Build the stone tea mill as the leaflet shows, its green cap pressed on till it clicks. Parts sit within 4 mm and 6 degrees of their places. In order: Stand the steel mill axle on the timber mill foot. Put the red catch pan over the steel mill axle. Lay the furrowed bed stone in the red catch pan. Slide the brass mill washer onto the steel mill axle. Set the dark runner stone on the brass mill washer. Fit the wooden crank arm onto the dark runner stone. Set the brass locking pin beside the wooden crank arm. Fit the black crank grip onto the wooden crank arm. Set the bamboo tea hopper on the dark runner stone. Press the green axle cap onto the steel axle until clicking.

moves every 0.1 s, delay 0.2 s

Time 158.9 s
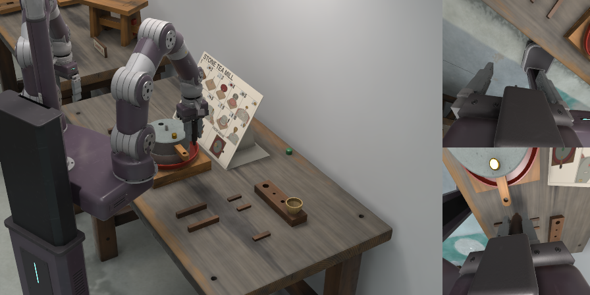C533 R474798722501600500586499551027e455688681 L363787777500600500581500441094e363679730

R498508500
hold
R500500499
hold
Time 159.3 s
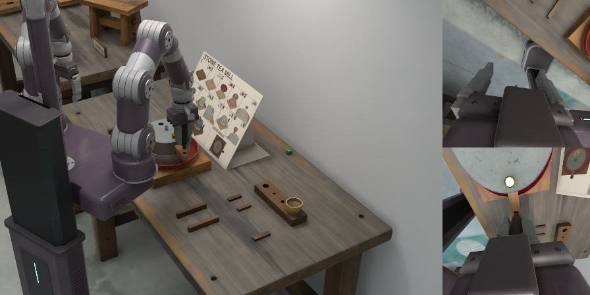C533 R468804725500600500586500552027e454691685 L363787777500600500581500441094e363679730

hold
hold
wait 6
R501503497
R501508495501500501500
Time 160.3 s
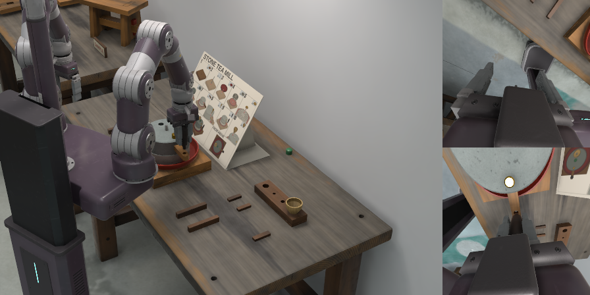C533 R468804725500600500586500552027e454691686 L363787777500600500581500441094e363679730

R500509496
R500508498
R500510499
R501513499
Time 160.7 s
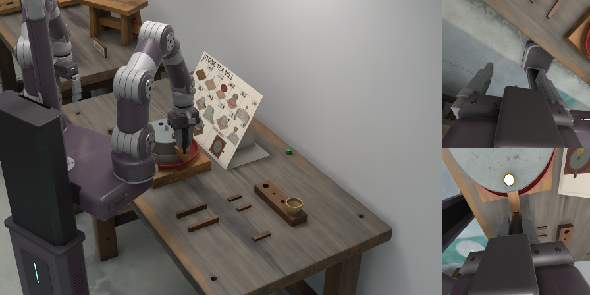C533 R469807724499600501586500552027e455692686 L363787777500600500581500441094e363679730

R501511499
R500508499
hold
hold
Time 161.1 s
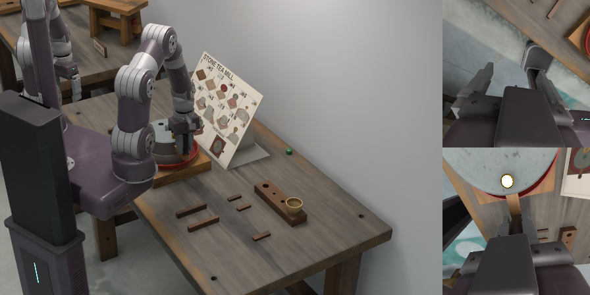C533 R469812724499600501586500552027e456695689 L363787777500600500581500441094e363679730

hold
R500501499500500500517
hold
hold
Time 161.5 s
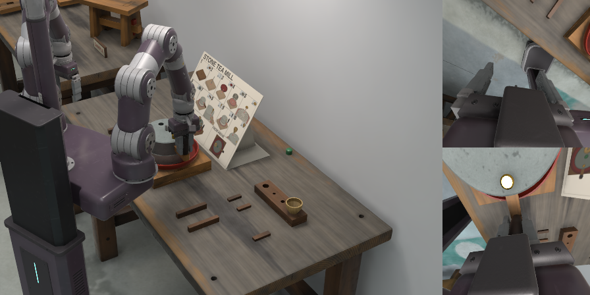C533 R469813724499600501586500552027e456696690 L363787777500600500581500441094e363679730

R500499499
hold
hold
hold
